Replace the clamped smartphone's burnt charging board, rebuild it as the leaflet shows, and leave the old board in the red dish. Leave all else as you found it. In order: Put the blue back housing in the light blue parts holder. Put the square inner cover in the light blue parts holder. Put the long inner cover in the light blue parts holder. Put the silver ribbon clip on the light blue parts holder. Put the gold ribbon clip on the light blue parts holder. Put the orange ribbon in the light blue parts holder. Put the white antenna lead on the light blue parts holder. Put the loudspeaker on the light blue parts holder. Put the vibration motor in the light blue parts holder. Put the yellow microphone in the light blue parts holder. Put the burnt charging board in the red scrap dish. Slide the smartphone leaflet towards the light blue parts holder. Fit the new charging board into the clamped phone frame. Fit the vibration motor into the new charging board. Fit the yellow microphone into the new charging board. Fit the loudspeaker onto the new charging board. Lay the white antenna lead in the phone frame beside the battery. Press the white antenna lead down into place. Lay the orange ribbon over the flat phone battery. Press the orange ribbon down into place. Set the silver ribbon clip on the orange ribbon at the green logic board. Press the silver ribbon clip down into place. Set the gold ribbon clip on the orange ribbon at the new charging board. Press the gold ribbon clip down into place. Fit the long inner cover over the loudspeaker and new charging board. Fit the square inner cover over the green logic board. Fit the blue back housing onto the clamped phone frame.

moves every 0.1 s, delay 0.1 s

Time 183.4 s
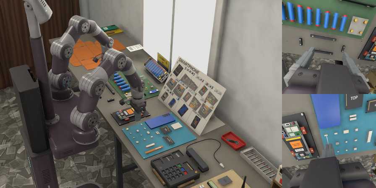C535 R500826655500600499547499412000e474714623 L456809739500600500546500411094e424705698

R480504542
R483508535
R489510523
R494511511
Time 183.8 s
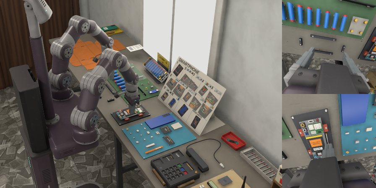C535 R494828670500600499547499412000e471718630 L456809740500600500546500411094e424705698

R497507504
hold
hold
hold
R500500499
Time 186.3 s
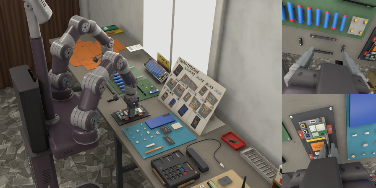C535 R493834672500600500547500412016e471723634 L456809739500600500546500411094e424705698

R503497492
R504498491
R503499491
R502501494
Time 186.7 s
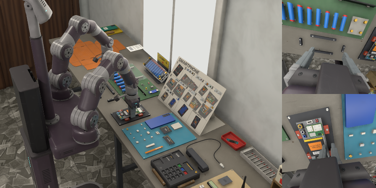C535 R494834669500600500547500412016e472722633 L456809739500600500546500411094e424705698

R500503498
R500504499
R500504499
hold
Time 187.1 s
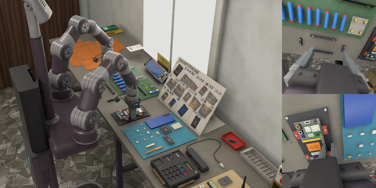C535 R495834668500600500547500412016e472722632 L456809739500600500546500411094e424705698

hold
R499508499
R499511498
R499514498
R499516499
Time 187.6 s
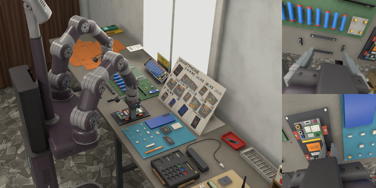C535 R495835668500600501547501412016e473722632 L456809739500600500546500411094e424705699

R499516499
hold
hold
R499506498
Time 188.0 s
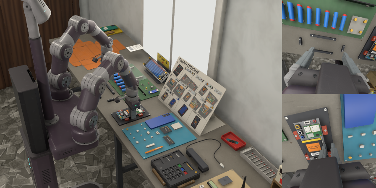C535 R495835668500600502547502412016e473723632 L456809739500600500546500411094e424705699

R499497498
R499487498
R501478495
R507478481
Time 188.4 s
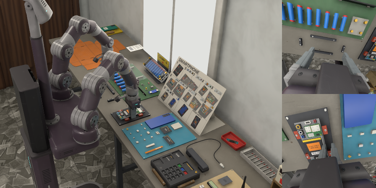C535 R495833669500600500547500412016e472721631 L456809740500600500546500411094e424705699

R515485466
R519493458
R521498455
R521500454
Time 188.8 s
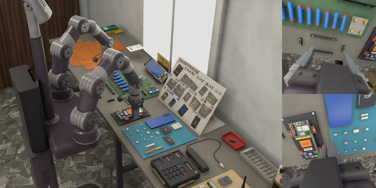C535 R500826656500600501547501412016e474714622 L456809739500600500546500411094e424705698

R520500454
R520500454e515494479 Le500501500
R520500454
R521500454
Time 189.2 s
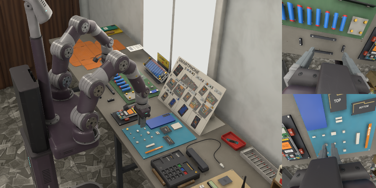C535 R509826636500600501547501412016e480711612 L456809739500600500546500411094e424705698

R521500454
R521501454
R520503455
R516510463
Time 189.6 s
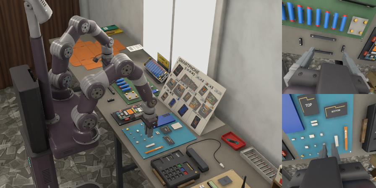C535 R520827614500600501547501412016e487710598 L456809739500600500546500411094e424705698

R512516472
R507516482
R504513491
R501507496
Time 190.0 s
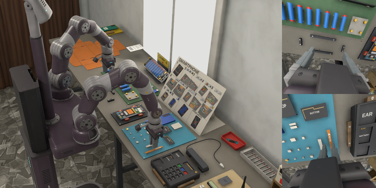C535 R524832604500600501547501412016e492714595 L456809739500600500546500411094e424705698

hold
hold
R499500500
hold
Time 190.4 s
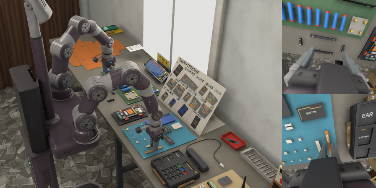C535 R524834603500600500547500412016e493715594 L456809739500600500546500411094e424705698

hold
hold
R500504499
R500509499
R500509499
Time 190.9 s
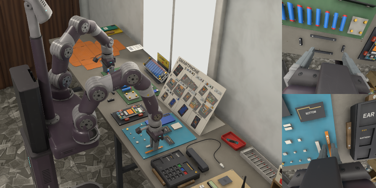C535 R525836603500600500547500412016e495717595 L456809739500600500546500411094e424705698

R500505499
R499502499
R499501500
hold
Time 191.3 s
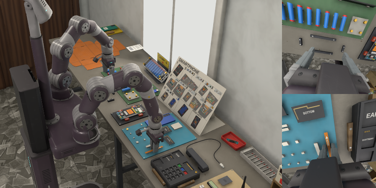C535 R525838603500600500547500412016e496718595 L456809739500600500546500411094e424705698

hold
hold
R499499499500500500484
hold
hold
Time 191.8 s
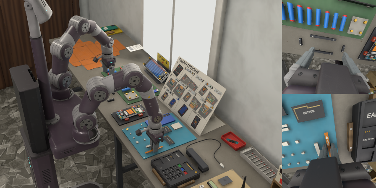C535 R525838603500600500547500412009e496718595 L456809739500600500546500411094e424705698

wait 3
R499497500
R499494499
R499484500
R498475503
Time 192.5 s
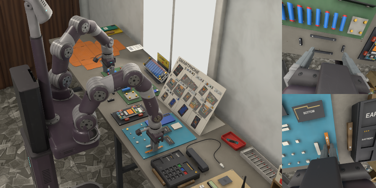C535 R524836602500600500547500412009e494716594 L456809739500600500546500411094e424705698

R492474516
R485479530
R480488541
R477496546
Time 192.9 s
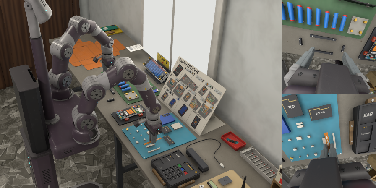C535 R520826612501600499547499412009e486710600 L456809739500600500546500411094e424705698

R477499547
R477499548
R476500548
R476500548
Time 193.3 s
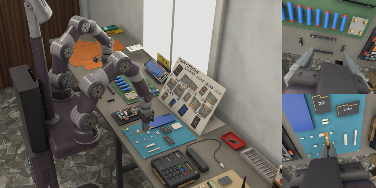C535 R511826633500600499547499412009e480710612 L456809739500600500546500411094e424705698

R476499548
R477499548
R477500547
R477501547
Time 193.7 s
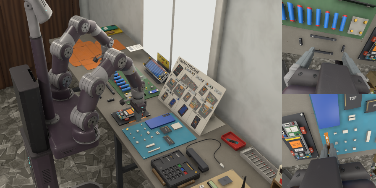C535 R501826655500600499547499412009e473713624 L456809739500600500546500411094e424705698

R479504543
R482509535
R488512523
R494512511
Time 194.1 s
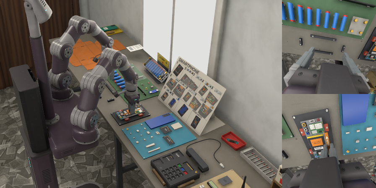C535 R492828672500600499547499412009e470719633 L456809740500600500546500411094e424705698

R498508503
hold
hold
hold
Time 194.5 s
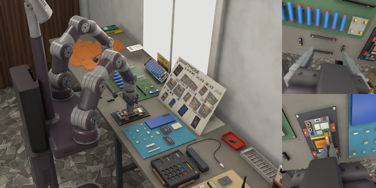C535 R492831674500600500547500412009e470721634 L456809739500600500546500411094e424705698

hold
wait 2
R499503499
R499507499
R500507499
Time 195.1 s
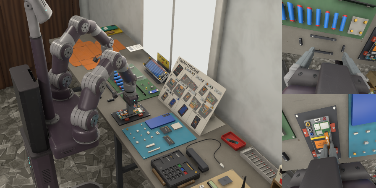C535 R491832674500600500547500412009e470721635 L456809739500600500546500411094e424705698

R500505499
hold
R499500499
hold
R500501499
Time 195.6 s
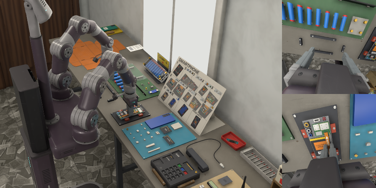C535 R491834674500600500547500412009e470723636 L456809739500600500546500411094e424705698

hold
hold
R500501499500500500511
hold
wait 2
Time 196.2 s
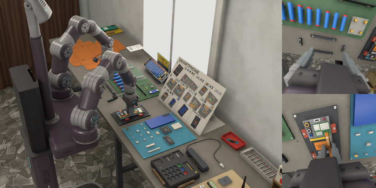C535 R491834674500600500547500412020e471723636 L456809739500600500546500411094e424705698

R500499498
R500496498
R501495497
R502496495
R503498493
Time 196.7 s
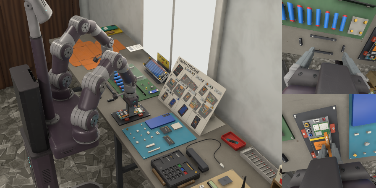C535 R492833673500600500547500412020e471722635 L456809739500600500546500411094e424705698

R503499492
R503500493
R502501496
R500502499
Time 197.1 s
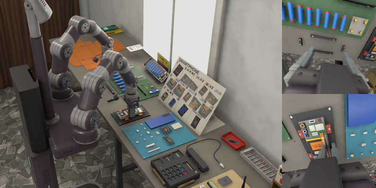C535 R493833671500600500547500412020e472722634 L456809739500600500546500411094e424705698

R499502499
R500501499
hold
hold
R499505499
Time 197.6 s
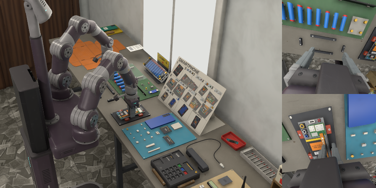C535 R493834671500600500547500412020e472722634 L456809739500600500546500411094e424705698

R499509498
R499511498
R499514498
hold
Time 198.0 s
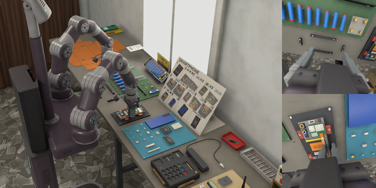C535 R493834671500600501547501412019e472722634 L456809739500600500546500411094e424705699

R499514498
hold
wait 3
R499505498
R500496498
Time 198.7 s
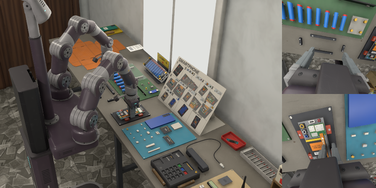C535 R493834671500600501547501412020e472722634 L456809739500600500546500411094e424705698

R500486496
R502479491
R509483476
R516491462
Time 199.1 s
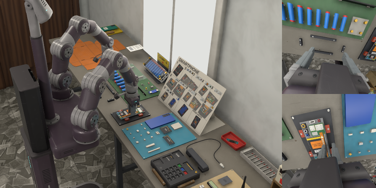C535 R494829670500600500547500412020e471719631 L456809740500600500546500411094e424705698

R519497456
R519501455
R517507461
R513512468
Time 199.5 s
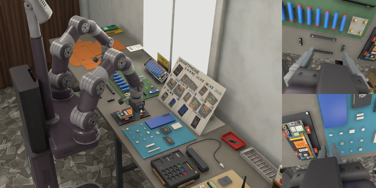C535 R503828650500600501547501412020e477714619 L456809739500600500546500411094e424705698

R508513479
R503511489
R501506496
hold
